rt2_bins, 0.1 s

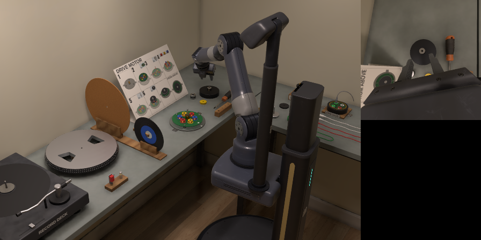R 512 -412 127, 14 -57 -81, -97 -25 1, 44. Base. Camera -624 1637 1261, 46 -72 -51, -84 -54 0

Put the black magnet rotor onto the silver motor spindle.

0 129 120 119 128 127 125 154 128 128 128
